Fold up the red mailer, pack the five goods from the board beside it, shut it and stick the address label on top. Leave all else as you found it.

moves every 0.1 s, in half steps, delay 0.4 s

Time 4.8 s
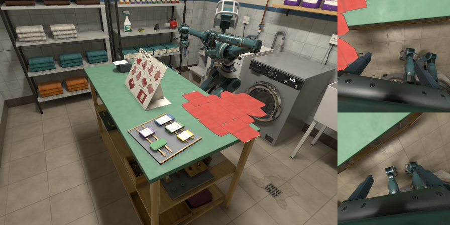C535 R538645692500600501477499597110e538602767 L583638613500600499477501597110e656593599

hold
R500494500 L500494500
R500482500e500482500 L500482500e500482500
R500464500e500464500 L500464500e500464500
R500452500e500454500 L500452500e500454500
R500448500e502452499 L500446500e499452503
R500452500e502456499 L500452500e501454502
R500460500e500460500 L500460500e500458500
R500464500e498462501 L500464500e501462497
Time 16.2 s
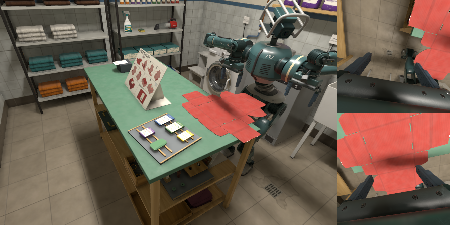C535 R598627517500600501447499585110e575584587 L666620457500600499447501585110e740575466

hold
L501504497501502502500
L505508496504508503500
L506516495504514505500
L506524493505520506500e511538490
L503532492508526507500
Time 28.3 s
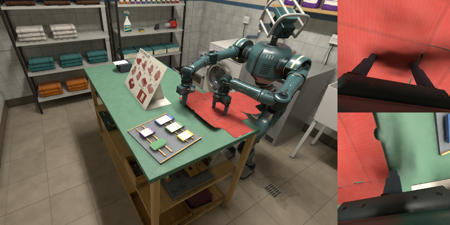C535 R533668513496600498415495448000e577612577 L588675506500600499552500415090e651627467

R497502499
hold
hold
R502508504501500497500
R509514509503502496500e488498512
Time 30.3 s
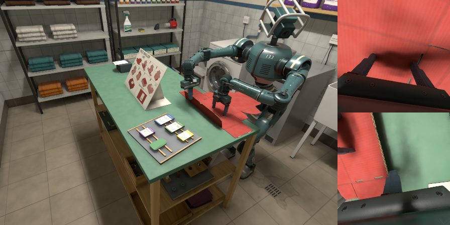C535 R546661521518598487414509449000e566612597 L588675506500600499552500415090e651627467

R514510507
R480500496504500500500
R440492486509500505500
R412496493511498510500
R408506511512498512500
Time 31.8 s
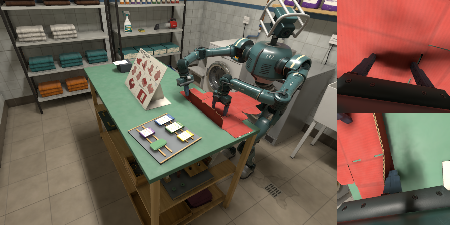C535 R542666542523596486415513450000e563616616 L588675506500600499552500415090e651627467

R507506426484500508500
R492516426485500505500
R485516445490502502500
R490510474
R495504494
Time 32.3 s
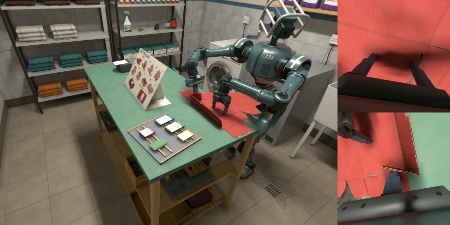C535 R555663533524595480414511450000e563617615 L588675506500600499552500415090e651627467

hold
hold
hold
hold
R497504499
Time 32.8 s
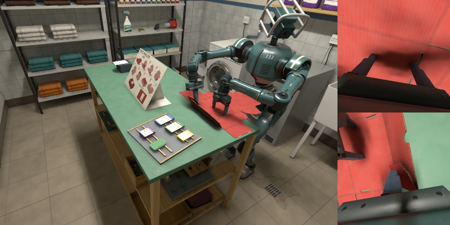C535 R554665520521594472414504450000e564619608 L588675506500600499552500415090e651627467

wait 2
R498502505503500501500
R506492535511498499500
R511482570519498502500e491476546
R506486597519500511500e490474576
R503498609518500518500e493480588
R511510612518500518500
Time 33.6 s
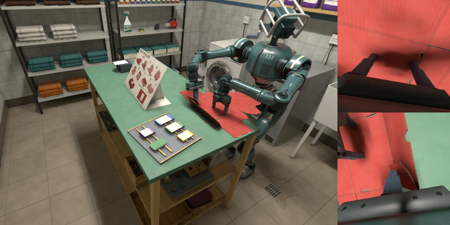C535 R554665521520594472414503450000e564619608 L588675506500600499552500415090e651627467

R524518606517498516500
R541526600515498513500
R554532594513500509500
R558534590513500505500
R557532582513500505500
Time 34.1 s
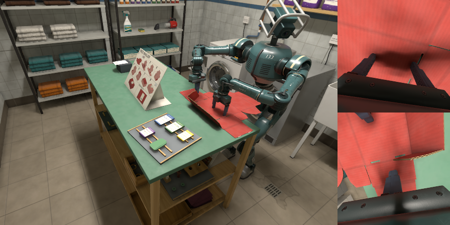C535 R558663548508599488414501450000e563614627 L588675506500600499552500415090e651627467

R536522552
R511510519504500500500
hold
hold
R500512496
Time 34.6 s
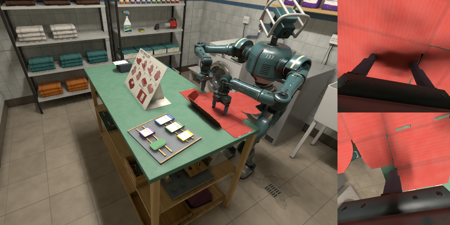C535 R572670572500600499414499449000e567615646 L588675506500600499552500415090e651627467

R502524495500502500500e499504498
R503530496500504500500e499502494
R503526496500504500500e500506496
R504518489
R509516482501502497500
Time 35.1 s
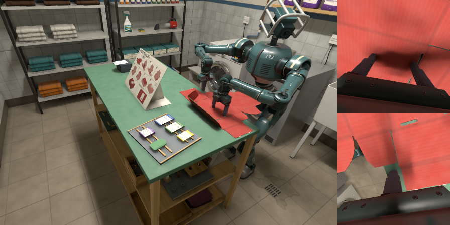C535 R573672572500600500414500450000e568616648 L588675506500600499552500415090e651627467

R512516474
R517514470
R510508480497500499500
R507502483
R507492483
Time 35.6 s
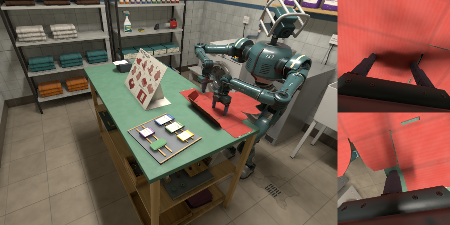C535 R574675571499600501412500452000e567617646 L588675506500600499552500415090e651627467

R509482482
R508470479488498494500
R511466472480498492500
R520462457471500490500
R529462440462498489500
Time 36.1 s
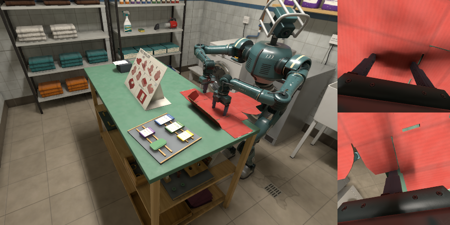C535 R575675569499600502412500452000e566617643 L588675506500600499552500415089e651627467

R536472432461498492500
R536484432464498495500
R533494435475498499500
R530506442486498502500e490508460
R526520448493500503500
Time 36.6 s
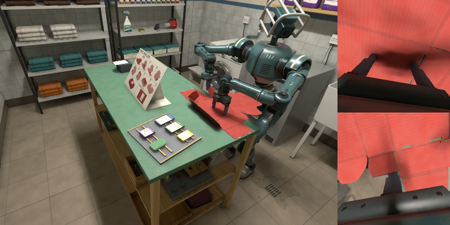C535 R579665562505599484412496452000e567615646 L588675506499600499552500415090e651627467

R521530457
R517536465498500501500
R513536476
R507524486
hold
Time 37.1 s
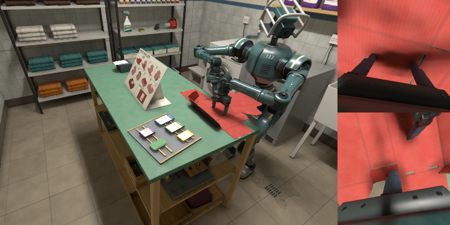C535 R588666545505593465413487452000e565619638 L588675506499600499552500415090e651627467

hold
hold
hold
hold
R498502501
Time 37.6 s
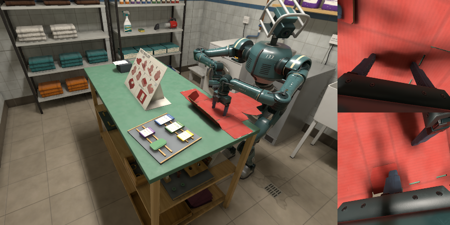C535 R591671540505593464413486452000e565623632 L588675506499600499552500415090e651627467

hold
hold
hold
R493484517510500493540 L503512496503498496510
R485466534520500486540 L503502492505494496500
R483456539524500484540 L504490485506492493500
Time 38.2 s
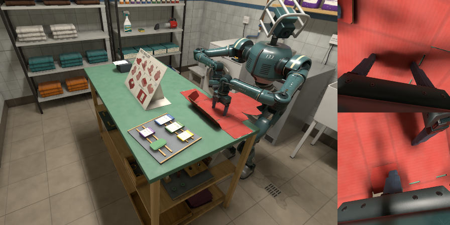C535 R591671541505593464413486452000e565623632 L588675506499600499552500415090e651627467

R485460538522500485540 L506482480507492492500
R486474540518500491540 L506482466512486488500
R486488540514500498540 L507492455516480482500
R488498535511500504540 L506500448517478479500
R489504532508500507540 L507504450517480479500
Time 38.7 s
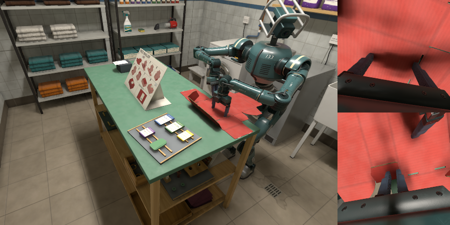C535 R589666545511596472413496452015e564619634 L588674505502600501554500416100e652626466

R491510528505500506540 L506514466511486486500
R494514525504500505536 L503522483506494493500
R496514520504500505500 L502526495
R496512515 L499526498
R495510509503500501500 L499528498
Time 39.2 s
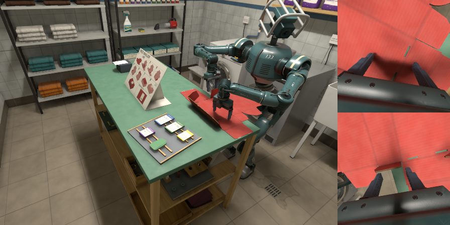C535 R585661555514598486413506452060e565615638 L590672494515598514567500425100e653626465

hold
hold
hold
L499528498501500502500
hold
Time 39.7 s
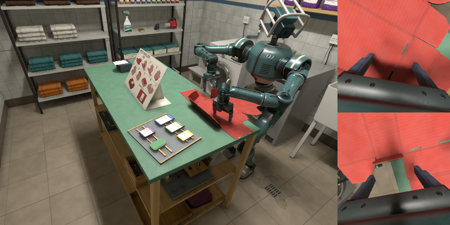C535 R584664561510599489412504452100e566616641 L591674491520596519570500429099e653626466

R498500496
hold
R496502497500500500500
R496502497
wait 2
R506522493501500502500
R513538485504500503500e496510478
R517534476e493508472
R517520470
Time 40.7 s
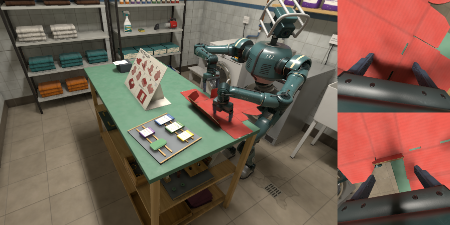C535 R584664561510599489412504452100e565616641 L591674491520596519570500429099e653627466

R516510468
R514504469
R508502480
hold
hold
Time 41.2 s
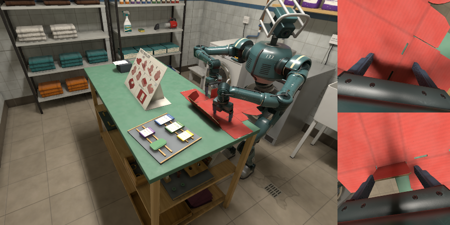C535 R588671556509599491412503452100e564618635 L591674491520596519570500429099e653627466

R497502499500500500460
R498502496500500500460
R498502496500500500460
R497502499500500500460
R497502499502500499460
R495502498500502500460
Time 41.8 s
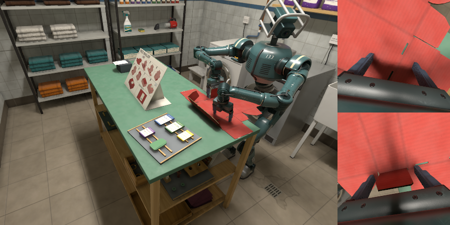C535 R590671553508599491412503452096e564618631 L591674491520596519570500429099e653627466

R496502495500500500490
R496502495500500500490
R496502497500500500490
hold
hold
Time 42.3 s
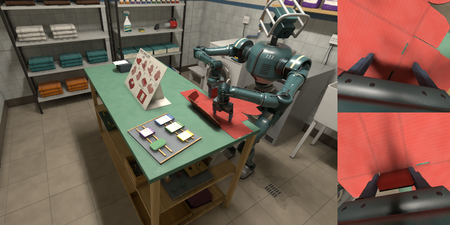C535 R590671553509599491412503452073e564618631 L591674491520596519570500429099e653627466

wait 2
R494498496506500490500
R493494494510500480500
R490492494513500476500
R492492493515500475500
R492492493515502475500
R492494493512502474500
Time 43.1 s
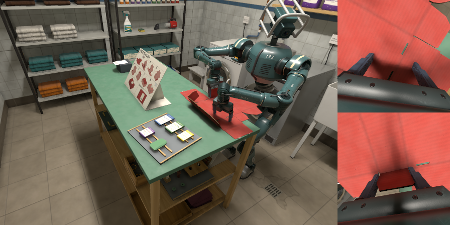C535 R590670553514599493413509452073e564619630 L590674491520596519570500429099e653627466

R490494494512502474500
R489494492515502475500
R489496492515500475500
R489496492515502475500
R489496492514502473500
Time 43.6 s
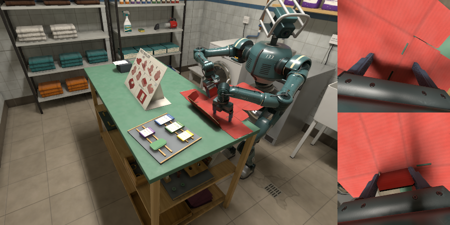C535 R588668552536593505418534455073e563619625 L590674491519596519570500429099e653627466

R489496492513502476500
R492500493508502485500
R496502495
hold
hold
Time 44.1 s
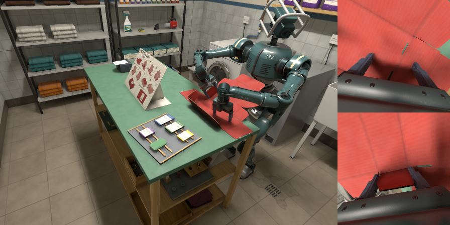C535 R586666551556581516428557460073e564622618 L590674491519596519571500429099e653627466

R474502483506492513533e499474470
R451498472508486527500e498446445
R445484469497492541500e496436473 L503528501
R452470474480498552500
R458464478471502556500
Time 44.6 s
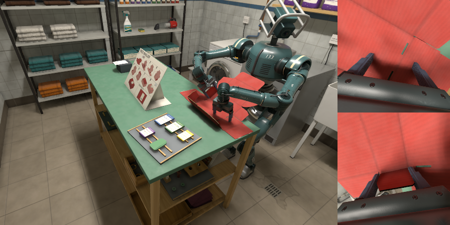C535 R586666551558579519430561461073e564623616 L590674491519596519571500429099e653627466

R461462479469502557500
R460464477469500555500
R456468477470500554500
R450478473475502545500
R444490471482500533500
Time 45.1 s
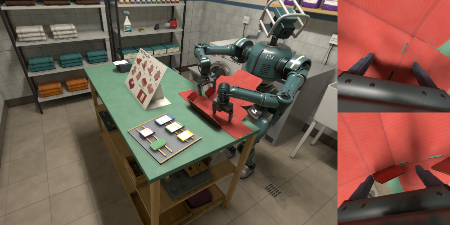C535 R575659545520597511414522453107e563609613 L590674490519597518571500430099e653627466

R453508476494500512500
R467522482505500491500e500506482
R476530487510500484500e501506479
R482532491509500487500 Le505506497
R489528496506500493500
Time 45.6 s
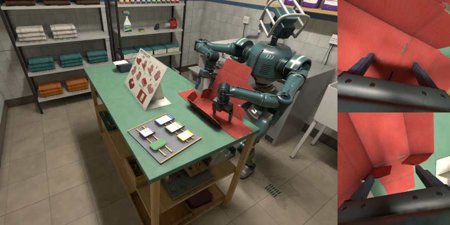C535 R565652540483598490414480453106e563602619 L590674490519597518571500430099e653627466

hold
hold
R504530503502492499460
R511532504501486502460
R514536507505488496460
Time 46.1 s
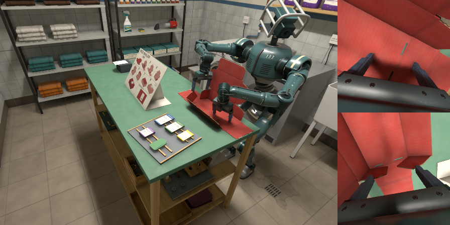C535 R559653537491599494413489453106e563602615 L590674490518597518571500429099e653626465

R515538508512494488460
R513538509517498479466
R511538508517500474500
R504534505512500483500
hold
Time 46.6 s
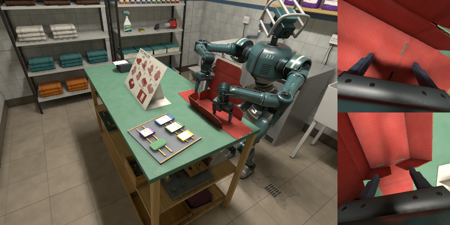C535 R561654537490599493416488448076e563603616 L590674490519597518571500429099e653626465

hold
R496530495 L511502490509516514460
R496532495 L518476478517530532460
R497532495 L522462463527528543460
L523458465536520547460
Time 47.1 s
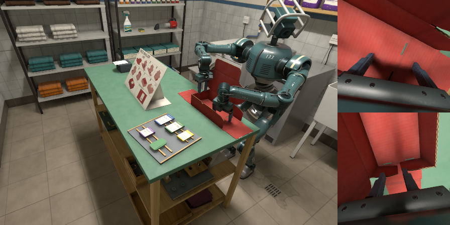C535 R564656539505600503416506447043e563605613 L590674490519597518571500429099e653626465

L528472465545508547460
L534482464551498547460
L546490462550492545460
L562492464544492541460e637514490
L581498470531492532460e636496497
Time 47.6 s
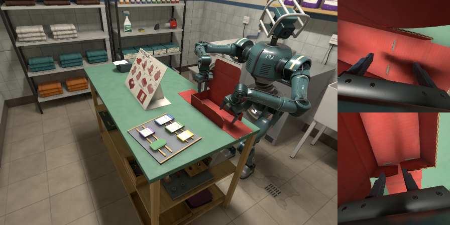C535 R564656539506600504416507447043e563605612 L595667485496594533553530420100e670628456

L589504486517490521460e631480504
L574510520506490513460e611470509
L547508548502492508460e577464508
L503506556502496504462e521492503
L464506546
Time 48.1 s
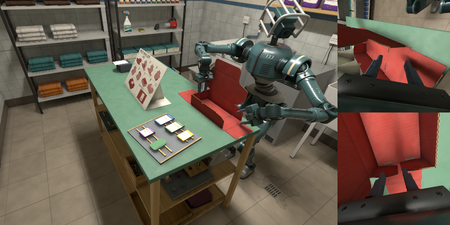C535 R565656539505600504416507447043e563605612 L613663476460565565534576445051e705633451

L441504515501502497500
L436504486502506495500
L432504483504508494500
L430502498505512491500
R497532495498500501500 L432502519507516488500
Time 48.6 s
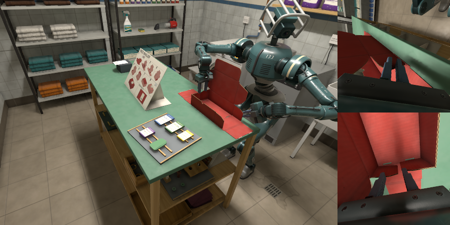C535 R565656539506600504416507447043e563605612 L617664487453561564532579448006e719630452

L439502536509518487500
L453502551508522485500
L467504566510524484500
R498534501 L489506579509522487500e448506516
L505504571506514490500
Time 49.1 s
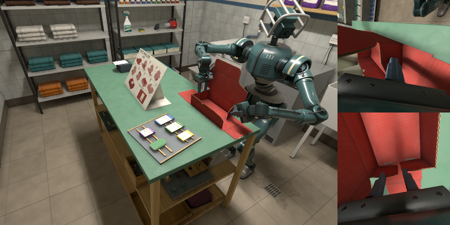C535 R564656539506600504416507447042e563605612 L600664488466561571533579448000e695638453

L507502543
L502504514
hold
hold
L490502460497494504500
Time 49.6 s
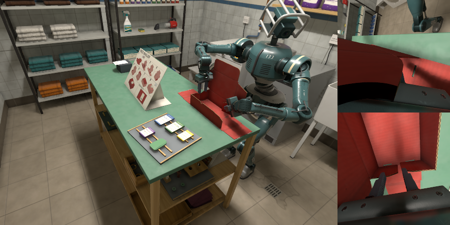C535 R564656538506600503416506446042e563605612 L596664503485559579532579447000e678640457

L485500421494488510500
L490498396493482512500
L498500393493482512500
L495502387493482512500e526482485
L488502386494484510500
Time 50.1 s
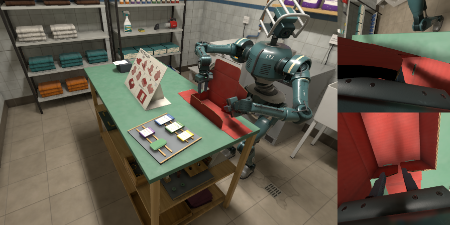C535 R564656538506600503416506446042e563605612 L595664499482560578533579448000e679640457

L478502389494486507500
L467504398496490506500
L463506431497494504500
L461504465496496502500
L464502484498498501500e448516525
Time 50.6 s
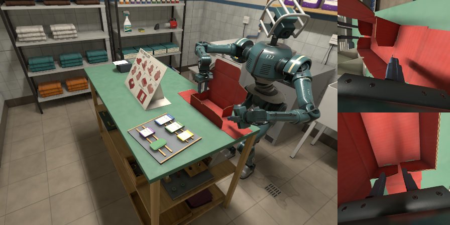C535 R564656538506600503416506446042e563605612 L594664470464561570532579448000e685636454

L469502490498500501500e440540542
L482510495501498497500e447546547
L492510497501498497500e470528530
Le490512511
hold
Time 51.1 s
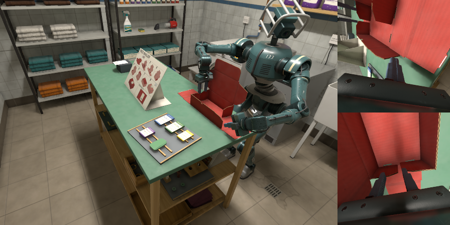C535 R564656538506600503416506446042e563605612 L585664457459561568531579447000e672635457

L497502499
hold
hold
R495538504 L489504501506492490500
R494546510 L479506501515478475500
R494548510 L472506520517478474500
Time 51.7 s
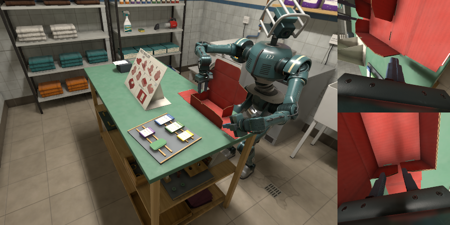C535 R564656538506600503416506446042e563605612 L584664457459562568532579448000e665641463

L472504544508490485500
L495504554502498495500
L528504549
L541504549
L532504558501500502500
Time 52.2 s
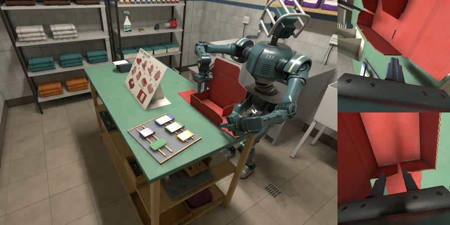C535 R564656538506600502416506446042e563605612 L580665460459561568549577459000e663640464

L513504565498502505500
R494548507 L494502567494506507500
L473502564492506511500
L455504555490506516500
L442504541490508516500
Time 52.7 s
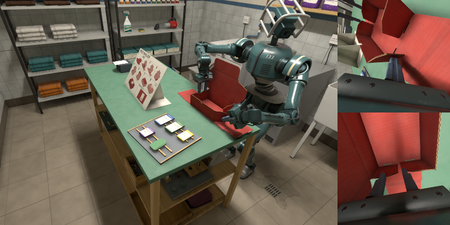C535 R564656538506600502416507446042e563605612 L587665475459562567549577459000e673652467

L432502526492510515500
L444502513494506510500
L471504505497502504500
hold
hold
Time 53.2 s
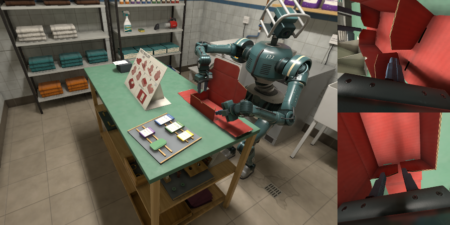C535 R564656539506600503416507446042e563605612 L578665489455562565536579450000e671657471

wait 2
L496504497
L494506496
L493508494
L492506497
hold
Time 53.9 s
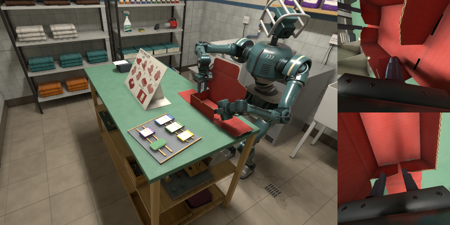C535 R564656539506600503416507446042e563605612 L573665490454562564532579447000e666655473

hold
hold
L534502484501504497500
L570500466498508492500
L585498442489506485500
L581498424474504479500
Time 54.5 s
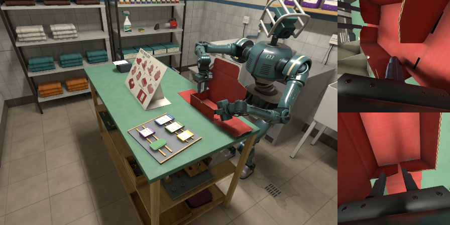C535 R564656538506600502416507446042e563605612 L572665490454562564532579448000e665655473

L579504409463502473500
L575512402452500470500e541442447
L574520399445500464500e539430446
L571526398442500461500e534424451
L569528398441500460500e532428460
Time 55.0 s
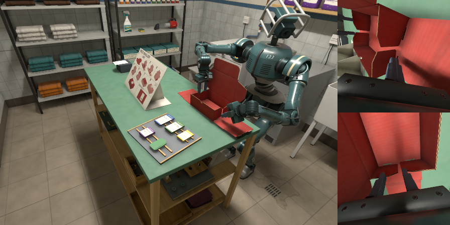C535 R564656538506600502416507446042e563605612 L589664479463571560537570439000e675653466

L567524404444500462500e524438471
L541514438465500477500e515468486
Le505488496
hold
L496502500
